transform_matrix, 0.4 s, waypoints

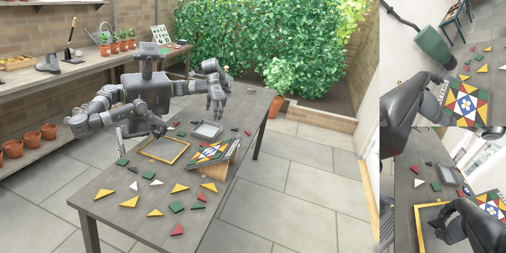R 313 -13 62, 0 0 -100, 8 100 0, 22, tips 16 27 124, 24 64 126, 6 63 126, -10 43 56, -22 41 51. L 581 164 304, 0 0 -100, -100 6 0, 89, tips 15 6 124, 24 -96 126, 6 -100 125, -10 -40 66, -22 -39 60. Base. Camera 1507 -431 823, -78 40 -48, 42 90 7
right matrix: -0.996 0.084 -0.002 0.313 0.084 0.996 0.000 -0.013 0.002 -0.001 -1.000 0.062; gripper: 0.022; thumb: 0.016 0.027 0.124; index: 0.024 0.064 0.126; middle: 0.006 0.063 0.126; ring: -0.010 0.043 0.056; little: -0.022 0.041 0.051
left matrix: -0.064 -0.998 -0.004 0.581 -0.998 0.064 0.002 0.164 -0.002 0.004 -1.000 0.304; gripper: 0.089; thumb: 0.015 0.006 0.124; index: 0.024 -0.096 0.126; middle: 0.006 -0.100 0.125; ring: -0.010 -0.040 0.066; little: -0.022 -0.039 0.060
base: 0.000 0.000 0.000

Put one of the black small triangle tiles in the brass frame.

right matrix: -0.996 0.085 -0.002 0.312 0.085 0.996 -0.002 -0.013 0.002 -0.002 -1.000 0.027; gripper: 0.007; thumb: 0.017 0.042 0.120; index: 0.023 0.056 0.123; middle: 0.006 0.056 0.122; ring: -0.011 0.043 0.056; little: -0.021 0.041 0.051
left matrix: -0.626 -0.780 -0.003 0.553 -0.780 0.626 -0.003 0.245 0.004 0.001 -1.000 0.225; gripper: 0.054; thumb: 0.015 -0.013 0.124; index: 0.024 -0.078 0.125; middle: 0.006 -0.081 0.125; little: -0.021 -0.039 0.061
